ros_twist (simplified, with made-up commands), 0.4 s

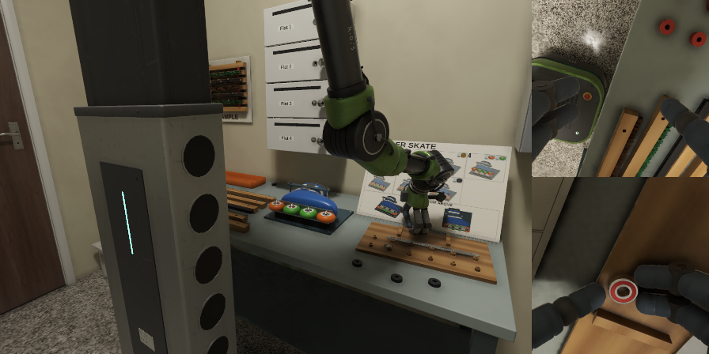R 536 -347 10, 0 0 -100, -82 -57 0, 20, tips 0 -19 129, 12 18 131, -12 18 131. L 219 501 164, 0 0 -100, 97 23 0, 65, tips 0 42 146, 12 -40 147, -12 -41 146. Base. Camera -413 -450 426, 79 55 -26, 57 -82 -3

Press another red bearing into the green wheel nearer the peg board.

right_twist: {linear: {x: 0.000, y: 0.001, z: 0.000}, angular: {x: 0.00, y: 0.00, z: 0.00}}
right_gripper: {position: 0.000}
right_thumb: {thumb_x: 0.000, thumb_y: 0.006, thumb_z: 0.000}
right_index: {index_x: 0.000, index_y: -0.013, index_z: -0.001}
right_middle: {middle_x: 0.000, middle_y: -0.012, middle_z: 0.000}
left_twist: {linear: {x: 0.000, y: 0.001, z: 0.000}, angular: {x: 0.00, y: 0.00, z: 0.00}}
left_gripper: {position: 0.065}
left_thumb: {thumb_x: 0.000, thumb_y: 0.000, thumb_z: 0.000}
left_index: {index_x: 0.000, index_y: 0.000, index_z: 0.000}
left_middle: {middle_x: 0.000, middle_y: 0.000, middle_z: 0.000}
cmd_vel: {linear: {x: 0.000, y: 0.000}, angular: {z: 0.000}}
